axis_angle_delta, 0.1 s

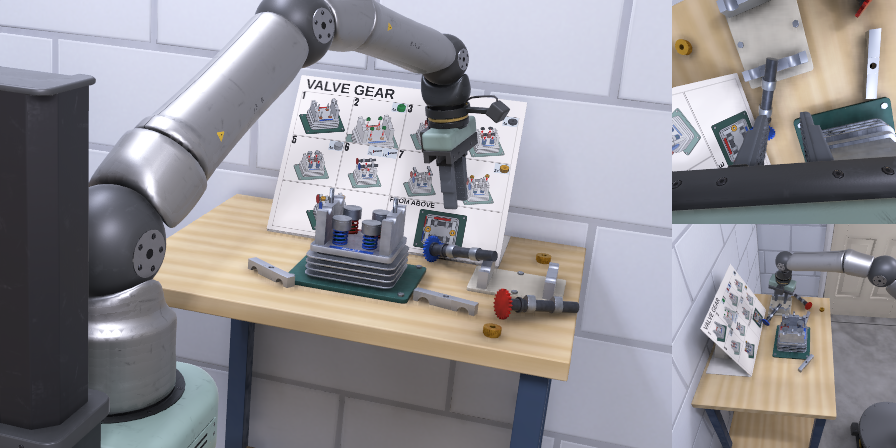R 709 -254 138, 10 -18 -98, -97 21 -13, 32. Camera -807 -461 545, 92 24 -29, 28 -96 8

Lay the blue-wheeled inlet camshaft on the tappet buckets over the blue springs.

position: 2.6 -1.2 -4.2; rotation: -0.15 -0.05 -0.99 10.1
